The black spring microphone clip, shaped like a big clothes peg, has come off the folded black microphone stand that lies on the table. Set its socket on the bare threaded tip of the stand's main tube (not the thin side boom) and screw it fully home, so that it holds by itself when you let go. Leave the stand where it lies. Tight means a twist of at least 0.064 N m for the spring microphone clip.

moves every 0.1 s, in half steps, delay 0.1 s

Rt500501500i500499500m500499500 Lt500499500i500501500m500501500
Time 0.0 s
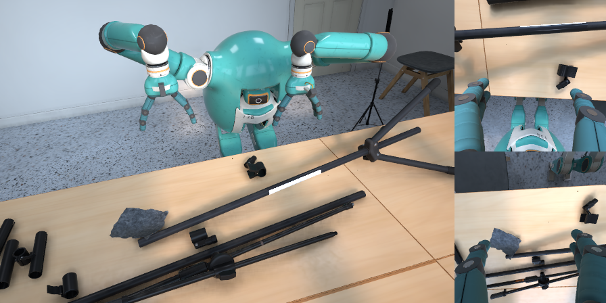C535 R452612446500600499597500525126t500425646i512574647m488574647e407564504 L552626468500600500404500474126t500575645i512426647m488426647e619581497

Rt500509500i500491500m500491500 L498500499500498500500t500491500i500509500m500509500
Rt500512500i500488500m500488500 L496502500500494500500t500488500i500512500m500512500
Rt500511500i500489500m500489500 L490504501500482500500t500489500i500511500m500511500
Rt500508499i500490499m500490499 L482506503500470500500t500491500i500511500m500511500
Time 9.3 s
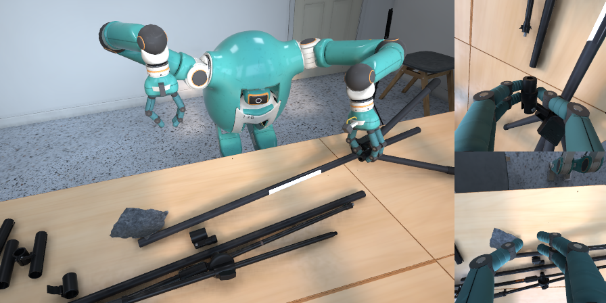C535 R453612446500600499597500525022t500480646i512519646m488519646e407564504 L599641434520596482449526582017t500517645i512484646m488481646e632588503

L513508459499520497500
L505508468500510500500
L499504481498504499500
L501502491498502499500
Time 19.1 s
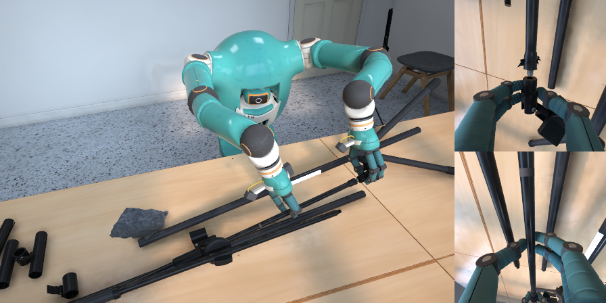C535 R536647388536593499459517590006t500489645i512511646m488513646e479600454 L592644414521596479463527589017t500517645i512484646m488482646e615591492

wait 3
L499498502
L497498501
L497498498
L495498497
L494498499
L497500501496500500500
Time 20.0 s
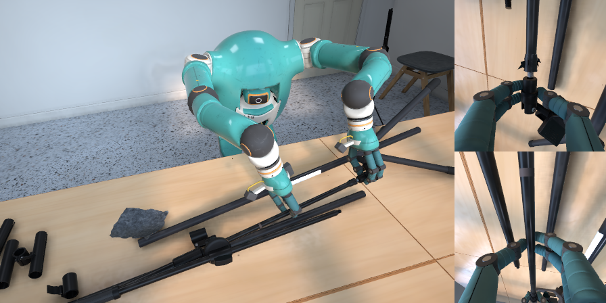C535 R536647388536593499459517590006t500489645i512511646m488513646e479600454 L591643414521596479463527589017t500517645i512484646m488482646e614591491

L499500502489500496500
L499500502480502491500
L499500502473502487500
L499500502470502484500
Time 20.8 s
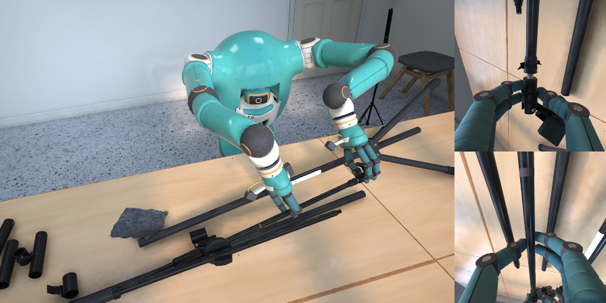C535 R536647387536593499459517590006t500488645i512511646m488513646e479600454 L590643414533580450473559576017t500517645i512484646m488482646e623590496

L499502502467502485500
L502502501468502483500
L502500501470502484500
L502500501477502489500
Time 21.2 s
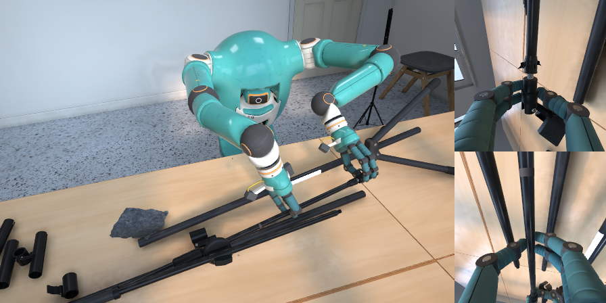C535 R536647387536593499459517590006t500488645i512511646m488513646e479600454 L590643414540560431482579559017t500517645i512485646m488482646e625592498

L501500498483502493500
hold
hold
hold
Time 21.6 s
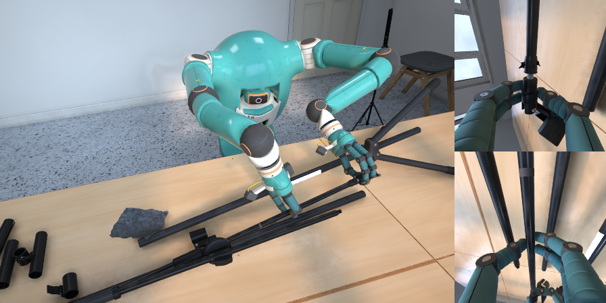C535 R536647387536593499459517590006t500488645i512511646m488513646e479600454 L590643413542548423488587548017t500517645i512485646m488482646e626594497

Lt500486494i500510496m500513495
Lt500501500i500501500m500501500
Lt500501500i500499500m500499500
Lt500502500i500497500m500497500
Lt500502500i500496500m500496500
Lt500505499i500492500m500494500
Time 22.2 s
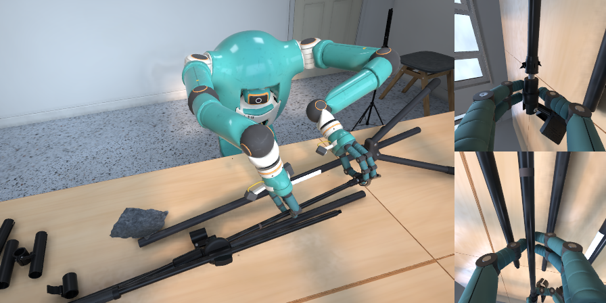C535 R536647387536593499459517590006t500488645i512511646m488513646e479600454 L590643413542548423488587548021t500521645i512483646m488481646e625594497

Lt500506500i500493501m500495501
Li500494501
hold
L501500503t500501500m500499500
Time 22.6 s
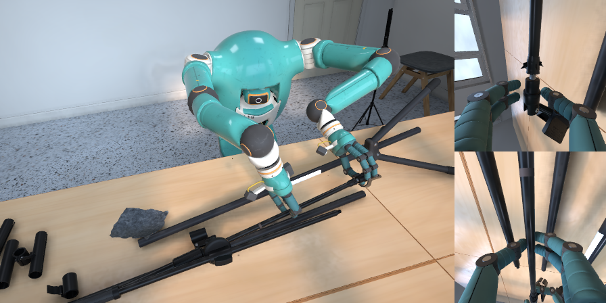C535 R536647388535593499459517590006t500489645i512511646m488513646e479600454 L590643413542549423488587548034t500527645i512476646m488475646e625594497

Rt500526485i500477488 L500498504m500499500
L498496508499498502500
L491490516500496507500
L484480528502494513500
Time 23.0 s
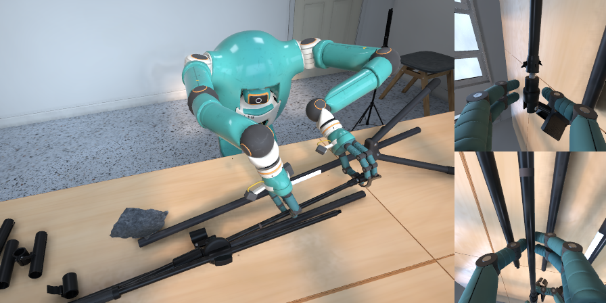C535 R536647388536593499459517590006t500488645i512511646m488513646e479600454 L589642415542550424485586548035t500527645i512475647m488475647e626594498

L482474538505490519500
L481472540507486527500
L488474532508480535500
L498478520510476543500
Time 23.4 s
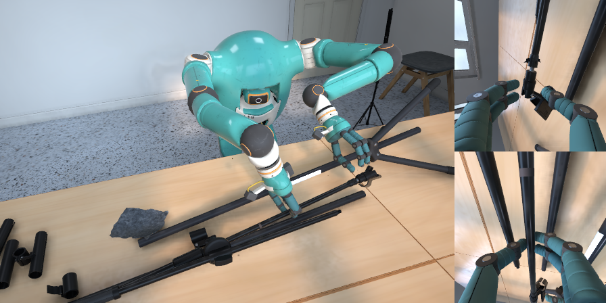C535 R536647388536593499459517590006t500488645i512511646m488513646e479600454 L586637422539559429467581549035t500527645i512475647m488475647e627591499

L506482510510474550500e517494515
L509484508511472553500e523492520
L512484507511472553500
L510484506511472553500
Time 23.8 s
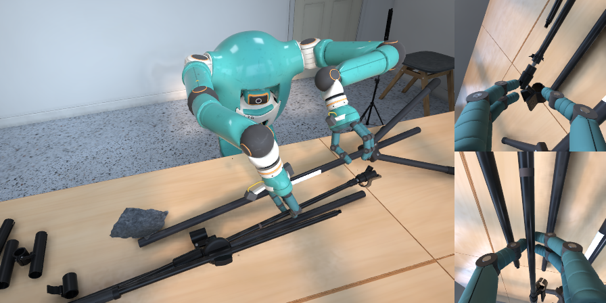C535 R536647388535593499459517590006t500488645i512511646m488513646e479600454 L587634425527577442431557544036t500527645i512475647m488475647e631589502

L510484506510472554500
L512486507511472555500
L513486505512472554500
L512488507511472553500
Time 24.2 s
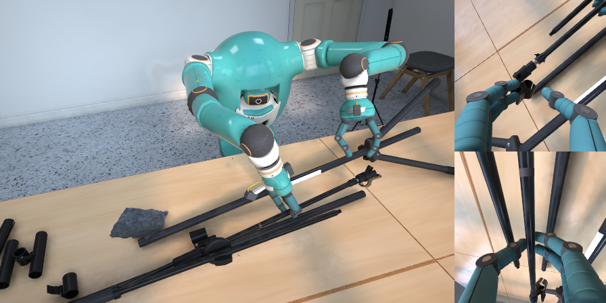C535 R536647388536593499459517590006t500488645i512511646m488513646e479601454 L589631426504588453406519528036t500527645i512475647m488475647e636591507

L512488507511472553500
L512486507510472554500
L512488507510472554500
L514490508511472553500
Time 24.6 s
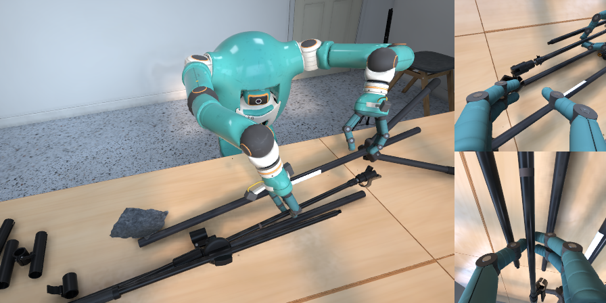C535 R536647388536593499459517590006t500488645i512511646m488513646e479601454 L591628428477588458403478507036t500527645i512475647m488475647e642595512

L512490507510474550500
L510490506509478545500
L509492505507482532500
L504496505503490518500
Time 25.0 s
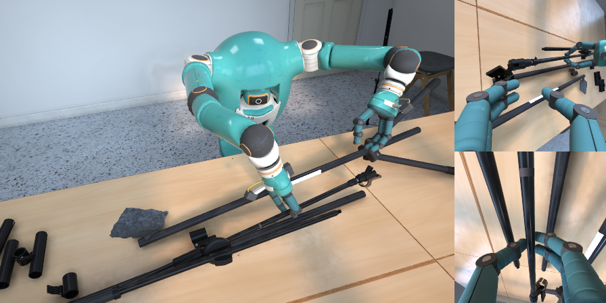C535 R536647388536593499459517590006t500488645i512511646m488513646e479601454 L593626429455578457417445486036t500527645i512475647m488475647e648600519

L499498502502496508500
hold
hold
hold
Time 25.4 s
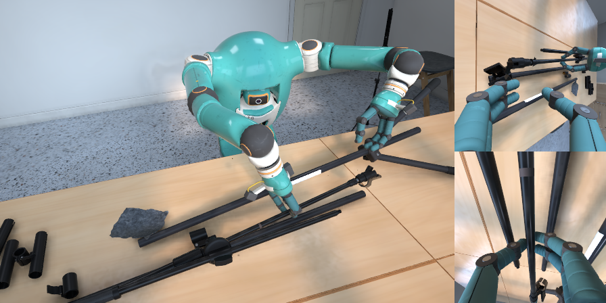C535 R536647387536593499459517590006t500488645i512511646m488513646e479601454 L593626429452576457421441482036t500527645i512475647m488475647e649601521

Lt500523500i500504500m500504500
Lt500524501
Lt500520501
Lt500518499
Lt500520497
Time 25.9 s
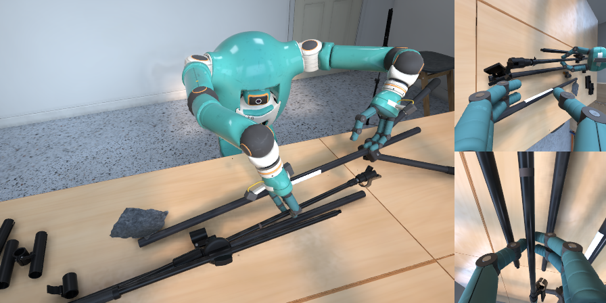C535 R536647388536593499459517590006t500488645i512511646m488513646e479601454 L593626429452576457421441483053t500548646i512478647m488478647e649601521

Lt500519496
Lt500515497
Lt500511498
Lt500508498
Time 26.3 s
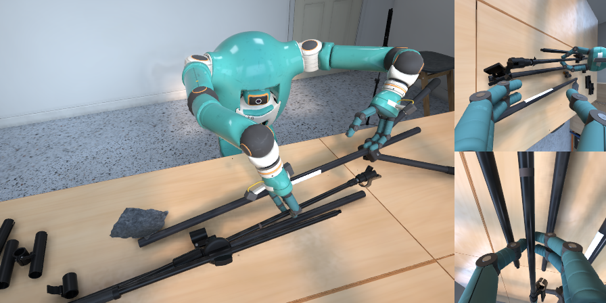C535 R536647388536593499459517590006t500488645i512511646m488513646e479601454 L593626429452576457421441483073t500569643i512479647m488478646e649601521

Lt500508498
Lt500508498
Lt500507498
L500502504t500507497
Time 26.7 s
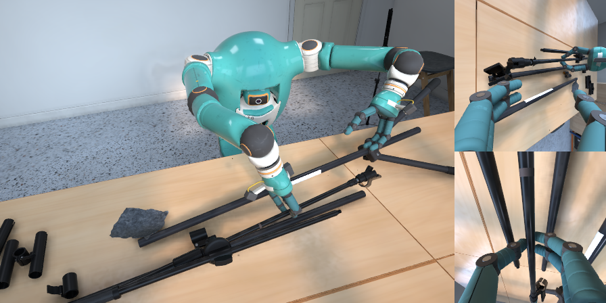C535 R536647388536593499459517590006t500488645i512511646m488513646e479601454 L593626429452576457421441483084t500580641i512479647m488478646e649601521

L494520510t500508497
L491542516t500507497e510510515
L492568509t500506497e510522515
L499584495t500508495e502532501
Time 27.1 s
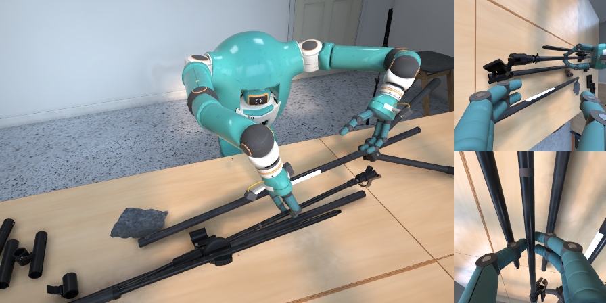C535 R536647388536593499459517590006t500488645i512511646m488513646e479600454 L592630431452576457421441483093t500589637i512479647m488478646e650602522

L512590472t500508495e492540486
L528578449t500507495e483540474
L537550429t500505496
L541518415t500502498
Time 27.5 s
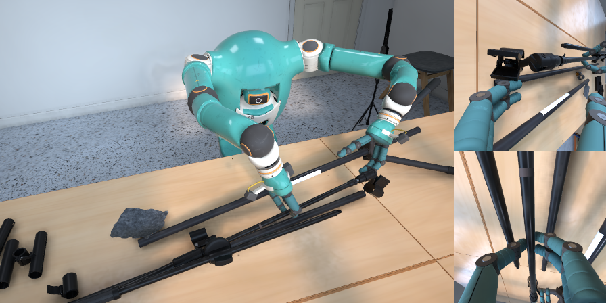C535 R536647387536593499459517590006t500488645i512511646m488513646e479600454 L594649425452576457421441483102t500598632i512479646m488478646e649610520

L536476415t500502498
L527444426t500501499
L514416453
L500404484
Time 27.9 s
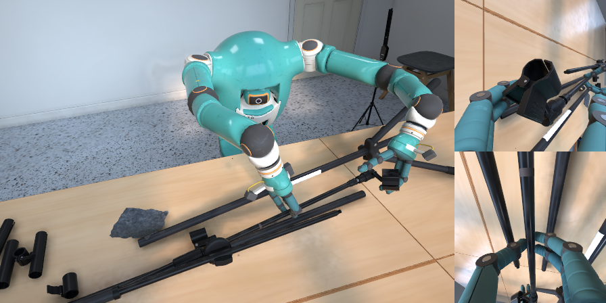C535 R536647387536593499459517590006t500488645i512511646m488513646e479600454 L602646407452576457421441483105t500600630i512479647m488478646e637610506

L484406519m500501500
L472418548m500502500
L464448574
L459484590
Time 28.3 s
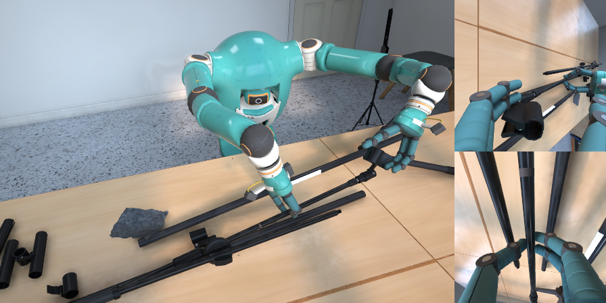C535 R536647388536593499459517590006t500489645i512511646m488513646e479600454 L599626410452576457421441483105t500601629i512479647m488479647e637601506

L463526587m500499500
L471558573m500499500e543516558
L487586546e530526543
L502598517e514536520
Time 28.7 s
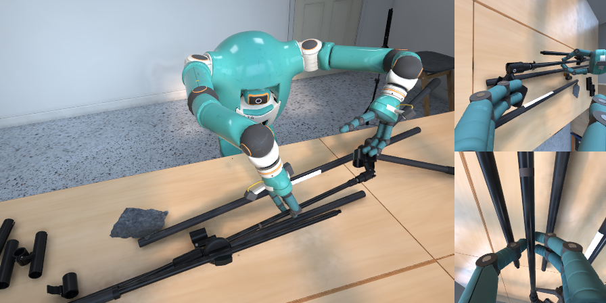C535 R536647388536593499459517590006t500488645i512511646m488513646e479600454 L591630428453576456421441483105t500601629i512479647m488479647e648602519

L517594480e498542496
L529578450
L538548427
L542510413i500499500
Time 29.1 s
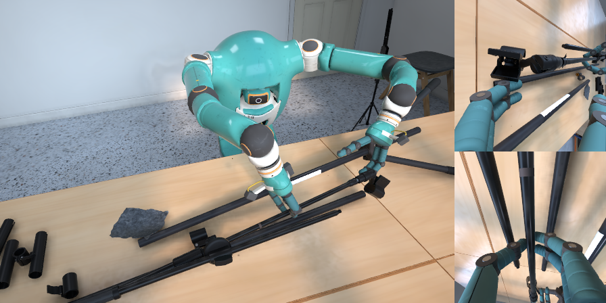C535 R536647387536593499459517590006t500488645i512511646m488513646e479600454 L594650425452576457421441483105t500601629i512479647m488479647e648610519

Ri500477487m500478490 L536470415
L525438429i500499501
L511414458
L497402489i500501500
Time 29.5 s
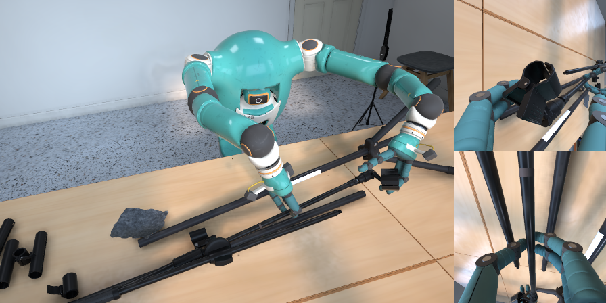C535 R536647387536593499459517590006t500488645i512511646m488513646e479600454 L602645407452576457421441483105t500601629i512478647m488479647e637610505

L481406524
L471422553m500501500
L463456575
L459490590
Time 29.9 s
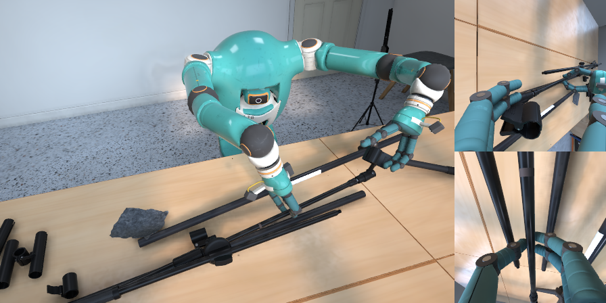C535 R536647388536593499459517590006t500489645i512511646m488513646e479600454 L598626410452576457421441483105t500601629i512479647m488479647e638601507

L464530585
L475564571e540516554
L489588542m500499500
L503596511
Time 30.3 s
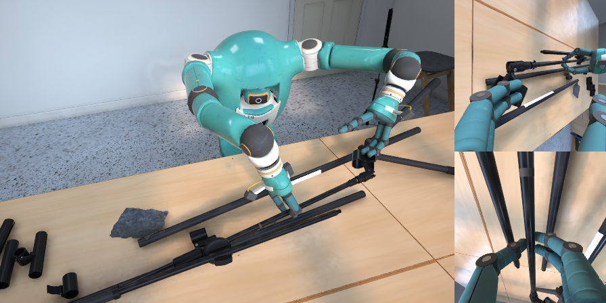C535 R536647388536593499459517590006t500488645i512511646m488513646e479600454 L590631428453576456421441483105t500601629i512479647m488479647e648602520

L520592474
L532574445
L538542423i500499500
L540506412
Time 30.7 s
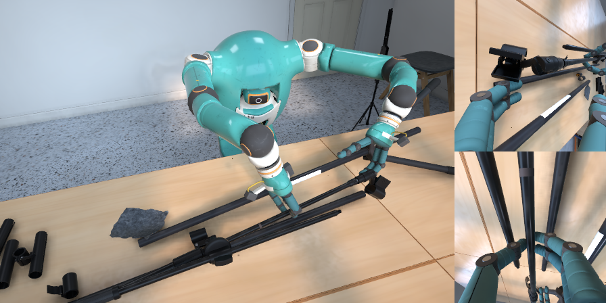C535 R536647387536593499459517590006t500488645i512511646m488513646e479600454 L594650424452576457421441483105t500601629i512479647m488479647e648611519

L534464418i500499500
L525434434
L511412462
L495402492i500501499
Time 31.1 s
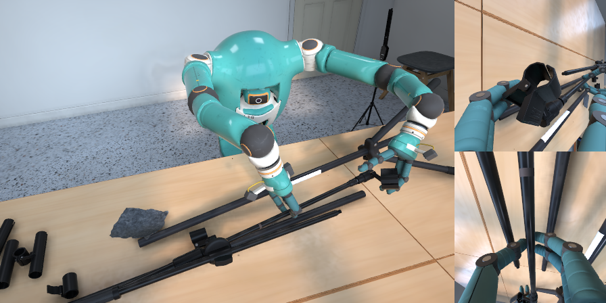C535 R536647387536593499459517590006t500488645i512511646m488513646e479600454 L601644406452576457421441483105t500601629i512478647m488479647e636609505

L482410522i500501500m500501500
L474430545m500502500
L475458550m500503499
L480478542m500501500
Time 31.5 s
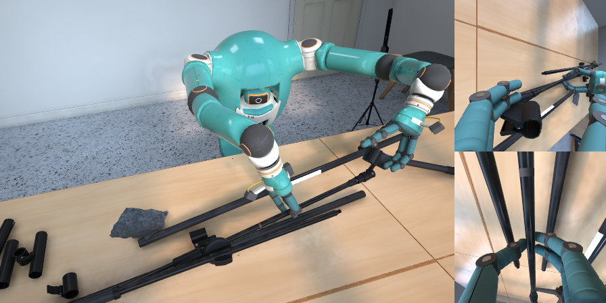C535 R536647388536593499459517590006t500489645i512511646m488513646e479600454 L598626409452576457421441483105t500601629i512479647m488479647e637601506

L488492525
Lm500499500
Lm500499500
hold
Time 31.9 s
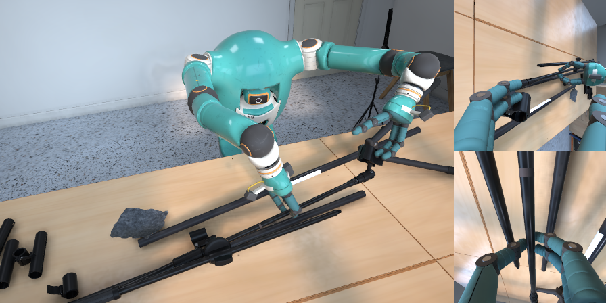C535 R536647388536593499459517590006t500488645i512511646m488513646e479600454 L595623415452576457421441483104t500601629i512479647m488480647e641599510

L498500503
L491502520m500499500
L485506538e523496528
L479522555e535502544
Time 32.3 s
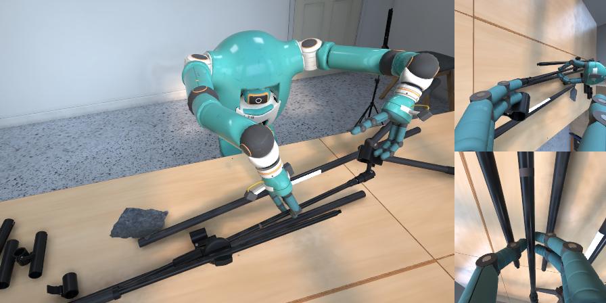C535 R536647387536593499459517590006t500489645i512511646m488513646e479600454 L594623417452577457421441483105t500601629i512479647m488479646e642600511

L475544562e538512550
L484570551
L494588529
L511596497
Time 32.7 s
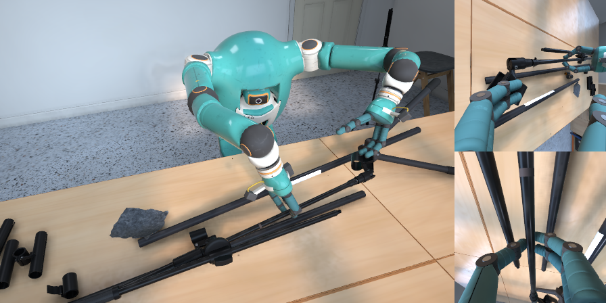C535 R536647388536593499459517590006t500488645i512511646m488513646e479600454 L590632428452576456421441483105t500601629i512479647m488479646e649602520

L523586465
L534562434i500499500
L541532418
L539490414
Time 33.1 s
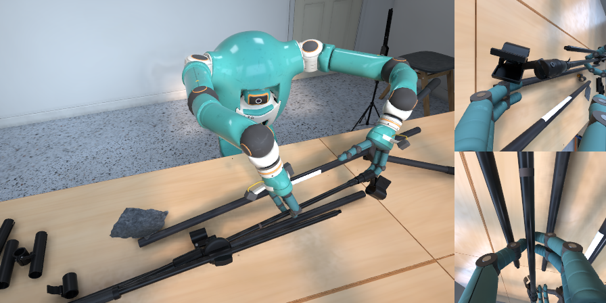C535 R536647387536593499459517590006t500488645i512511646m488513646e479600454 L594651422452576457421441483105t500601629i512479647m488479646e647611517

L532454422i500499500
L517422443
L506406471i500501499
L489402507
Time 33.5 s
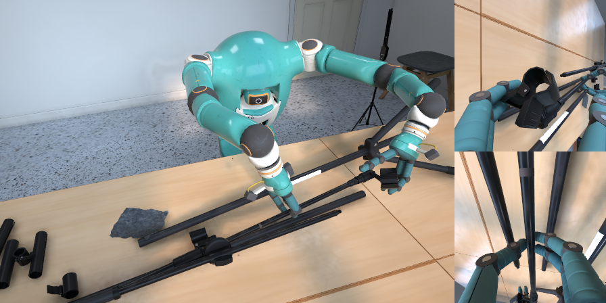C535 R536647387536593499459517590006t500489645i512511646m488513646e479600454 L601643405452576457421441483106t500601629i512478647m488479646e635608504

L475412539i500501500m500501500
L466440566m500502500
L459472585m500501500e553486559
L462512589e555498567
